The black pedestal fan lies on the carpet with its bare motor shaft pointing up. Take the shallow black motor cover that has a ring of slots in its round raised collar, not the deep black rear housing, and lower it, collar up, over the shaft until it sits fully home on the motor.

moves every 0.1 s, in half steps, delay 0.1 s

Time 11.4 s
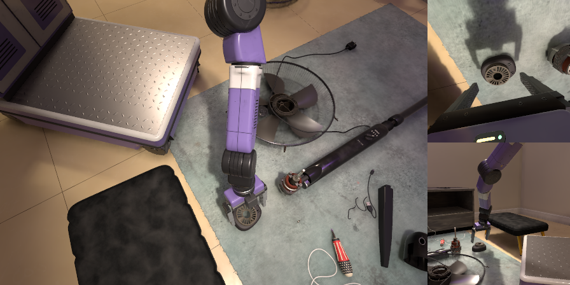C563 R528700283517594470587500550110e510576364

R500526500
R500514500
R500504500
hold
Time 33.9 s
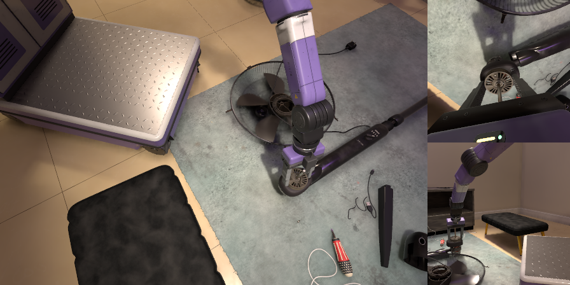C563 R568686308510595470594500534071e529566385

hold
R502502500
R500504500500502498500
R500504500500502500500
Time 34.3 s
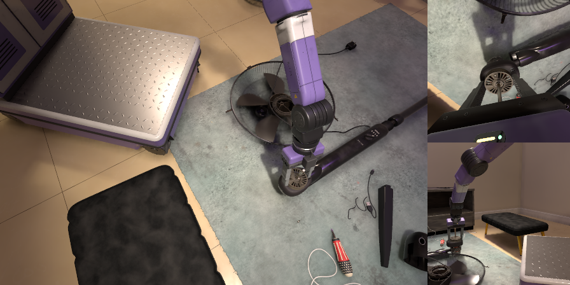C563 R568686308510595470594500533071e529566386

R498504500502500502500
R498506502502500502500
R498506502502500504500
R500498500500500500500
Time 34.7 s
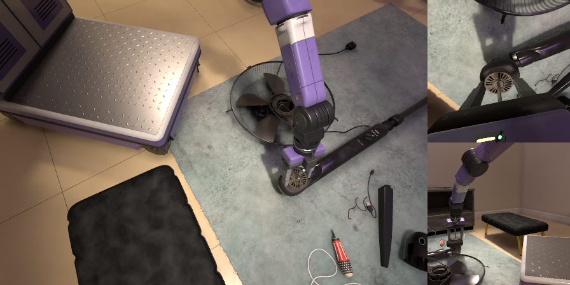C563 R568686308509595471594501533071e528567384

hold
hold
R500496500
hold
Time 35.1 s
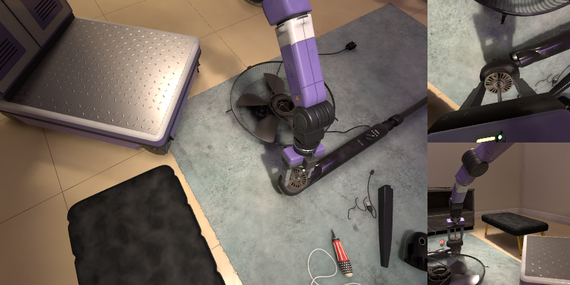C563 R568686308509595471594501533071e528567384

hold
R500498500
R500500500
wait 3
R500502500
R500504500
hold
